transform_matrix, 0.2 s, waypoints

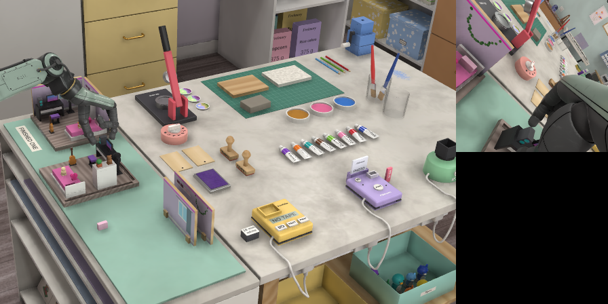R 554 302 852, 9 -25 -96, 98 18 4, 22, tips 19 28 149, 20 84 150, 8 53 86, -13 48 79. Camera 251 -1519 1951, 30 79 -53, 95 -32 5
matrix: -0.166 0.982 0.090 0.554 0.951 0.184 -0.250 0.302 -0.262 0.044 -0.964 0.852; gripper: 0.022; thumb: 0.019 0.028 0.149; index: 0.020 0.084 0.150; middle: 0.008 0.053 0.086; ring: -0.013 0.048 0.079

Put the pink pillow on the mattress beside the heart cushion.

matrix: -0.166 0.982 0.090 0.552 0.950 0.184 -0.251 0.295 -0.263 0.043 -0.964 0.872; thumb: 0.020 0.028 0.149; middle: 0.008 0.053 0.088
